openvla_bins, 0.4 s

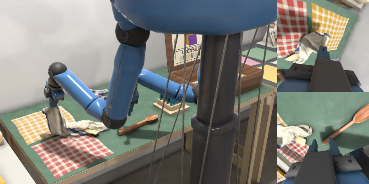R -68 98 1629, -20 82 53, 98 11 19, 41. L -395 56 1568, -27 65 72, -52 -72 46, 2. Base. Camera 1678, -1 -91 -42

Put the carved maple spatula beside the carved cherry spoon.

116 129 124 140 78 108 111 128 128 128 128 128 128 8 128 128 128
